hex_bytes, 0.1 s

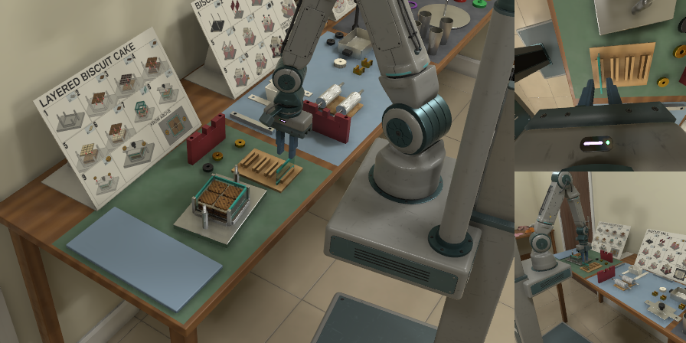R 83 1092 1383, 0 100 0, -84 0 53, 22. Base. Camera 1982, 1 64 77, 100 -1 0

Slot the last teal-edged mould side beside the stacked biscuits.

7FF80080B800800800CCB800800800
